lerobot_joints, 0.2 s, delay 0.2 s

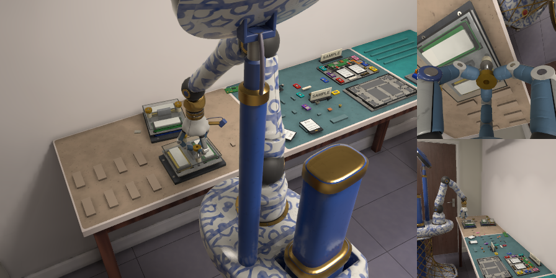R joints 40 11 48 133 -13 40 -98, 372 28 108, 0 1 -100, -44 90 0, 24, tips 0 -20 131, 17 10 132, -18 10 132. Torso joints 550. Base. Camera -546 564 1046, 65 -41 -64, -56 -83 -4
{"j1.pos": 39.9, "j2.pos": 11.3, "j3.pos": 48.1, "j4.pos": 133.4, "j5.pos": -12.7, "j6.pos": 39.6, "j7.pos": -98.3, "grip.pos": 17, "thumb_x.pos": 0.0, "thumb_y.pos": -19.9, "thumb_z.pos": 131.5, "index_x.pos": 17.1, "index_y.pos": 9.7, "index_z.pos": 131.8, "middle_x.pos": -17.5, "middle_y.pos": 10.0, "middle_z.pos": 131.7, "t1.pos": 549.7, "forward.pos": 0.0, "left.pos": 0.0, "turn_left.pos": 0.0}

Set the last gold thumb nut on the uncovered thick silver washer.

{"j1.pos": 37.0, "j2.pos": 14.8, "j3.pos": 45.5, "j4.pos": 134.5, "j5.pos": -17.5, "j6.pos": 36.1, "j7.pos": -93.9, "grip.pos": 6, "thumb_x.pos": 0.0, "thumb_y.pos": -16.3, "thumb_z.pos": 129.6, "index_x.pos": 11.9, "index_y.pos": 7.3, "index_z.pos": 129.0, "middle_x.pos": -12.1, "middle_y.pos": 6.9, "middle_z.pos": 128.7, "t1.pos": 549.7, "forward.pos": 0.0, "left.pos": 0.1, "turn_left.pos": 0.0}
